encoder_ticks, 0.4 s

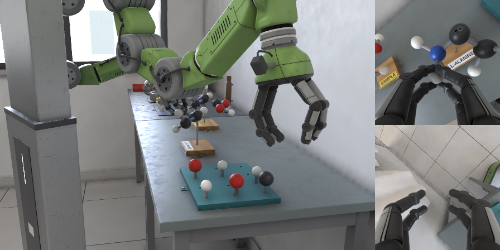R joints 92 18 44 70 73 -162 -120, 63 -727 266, -1 -25 -97, -20 95 -24, 46, tips 18 -31 147, 18 31 146, -18 30 146, -18 -30 146. L joints -19 -47 70 85 37 -95 73, 443 33 125, 40 -29 -87, -86 -45 -25, 0, tips 20 1 145, 18 -9 146, -18 -7 144, -18 3 145. Torso joints 751. Base. Camera -465 -1068 444, 63 73 -26, 76 -65 0
3092,2251,2551,2844,2876,200,680,46,18,-31,147,18,31,146,-18,30,146,-18,-30,146,1829,1517,2843,3011,2468,965,2875,0,20,1,145,18,-9,146,-18,-7,144,-18,3,145,751,0,0,2048

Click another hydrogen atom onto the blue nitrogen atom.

3090,2257,2542,2844,2871,204,677,46,18,-31,147,18,32,147,-18,31,146,-18,-31,146,1812,1542,2839,2986,2459,974,2886,0,18,-29,122,18,37,109,-18,33,112,-18,-39,109,751,0,0,2048
